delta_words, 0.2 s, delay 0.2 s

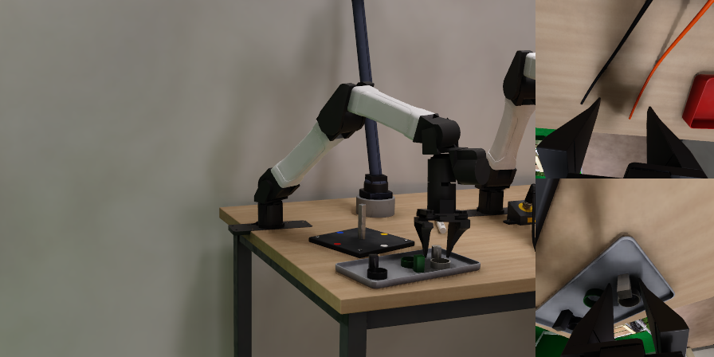R 352 485 1723, 0 98 -18, 100 1 1, 44. L 670 394 1872, -2 100 3, 97 2 23, 75. Camera 509, 0 19 98, 100 0 0

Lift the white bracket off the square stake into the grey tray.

R left 1 up 4 away 1 tipaway 0 open 10 L right 0
